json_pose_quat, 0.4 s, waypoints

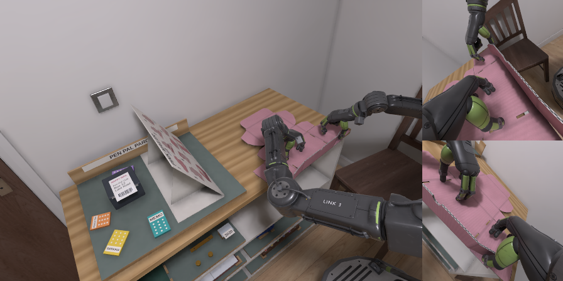R 516 -140 35, 5 0 -100, 94 33 4, 49, tips 15 15 125, 24 79 126, 6 79 125, -10 40 66, -21 39 59. L 543 59 18, -6 -2 -100, -11 99 -1, 63, tips 15 -8 124, 23 -85 125, 6 -85 125, -10 -40 66, -22 -40 59. Base. Camera 29 669 785, 68 -32 -66, -51 -85 -12
{"right": {"position": [0.516, -0.140, 0.035], "rotation": [0.020, 0.580, 0.814, 0.013], "gripper": 0.049, "thumb": [0.015, 0.015, 0.125], "index": [0.024, 0.079, 0.126], "middle": [0.006, 0.079, 0.125], "ring": [-0.010, 0.040, 0.066], "little": [-0.021, 0.039, 0.059]}, "left": {"position": [0.543, 0.059, 0.018], "rotation": [0.030, 0.055, -0.998, 0.009], "gripper": 0.063, "thumb": [0.015, -0.008, 0.124], "index": [0.023, -0.085, 0.125], "middle": [0.006, -0.085, 0.125], "ring": [-0.010, -0.040, 0.066], "little": [-0.022, -0.040, 0.059]}, "base": [0.000, 0.000, 0.000]}

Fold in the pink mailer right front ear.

{"right": {"position": [0.549, -0.110, 0.033], "rotation": [-0.001, 0.603, 0.797, -0.016], "gripper": 0.018, "thumb": [0.015, 0.019, 0.125], "index": [0.023, 0.074, 0.125], "middle": [0.006, 0.074, 0.125], "ring": [-0.010, 0.040, 0.067], "little": [-0.021, 0.039, 0.060]}, "left": {"position": [0.542, 0.059, 0.010], "rotation": [0.034, 0.055, -0.998, 0.000], "gripper": 0.067, "thumb": [0.015, -0.009, 0.124], "index": [0.023, -0.085, 0.126], "middle": [0.006, -0.094, 0.127], "little": [-0.021, -0.040, 0.059]}}
